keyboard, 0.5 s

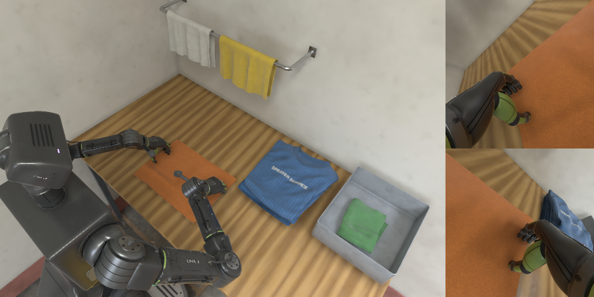R -50 1107 681, 0 100 2, 65 -2 76, 59, tips 15 10 125, 21 84 125, 4 83 125, -13 84 122, -28 86 109. L -287 1107 886, 1 100 0, -67 0 -74, 58, tips 15 -10 124, 21 -83 125, 4 -83 125, -13 -84 122, -28 -86 110. Base. Camera 1924, 0 76 65, 100 0 0

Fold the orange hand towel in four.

R> d1 x33 thumb 1 24 -4 index -1 -14 -2 middle 0 -10 -1 ring 0 -10 0 little 0 -10 0 L> f1 x30 thumb 1 -23 -2 index 0 13 0 middle 0 8 0 ring 0 9 0 little 1 9 0
